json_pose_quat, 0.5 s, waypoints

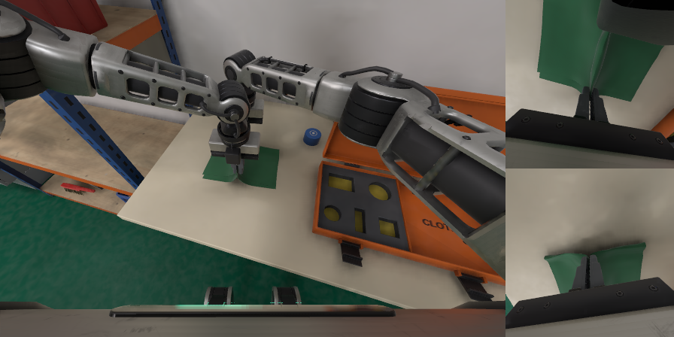R 539 26 52, 0 0 -100, -10 -99 0, 4. L 415 39 51, 0 0 -100, -11 -99 0, 4. Base. Head 0 54. Camera 113 0 465, 59 0 -81, 0 -100 0
{"right": {"position": [0.539, 0.026, 0.052], "rotation": [0.000, -0.999, 0.052, -0.001], "gripper": 0.004}, "left": {"position": [0.415, 0.039, 0.051], "rotation": [0.001, -0.998, 0.056, -0.002], "gripper": 0.004}, "base": [0.000, 0.000, 0.000], "head": [-0.001, 0.941]}

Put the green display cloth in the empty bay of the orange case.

{"right": {"position": [0.534, 0.027, 0.131], "rotation": [0.000, -0.999, 0.052, 0.000], "gripper": 0.000}, "left": {"position": [0.409, 0.039, 0.130], "gripper": 0.006}}
